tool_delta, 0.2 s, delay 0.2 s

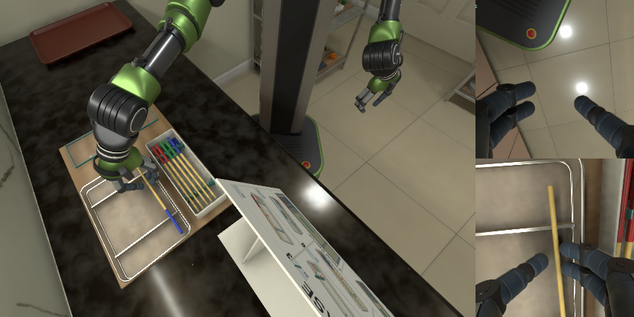R -273 529 246, 5 100 5, 77 -7 64, 12, tips 0 -15 145, 12 14 146, -12 14 146. L 439 664 593, 1 100 0, 95 -1 31, 40, tips 0 29 146, 12 -28 147, -12 -28 147. Base. Camera 773, -5 86 50, 100 6 0

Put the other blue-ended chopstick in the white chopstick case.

R500500501500500500492t500504500i500496500m500496500 L500500500500500500499t500500499i500500500m500500500 B500500500
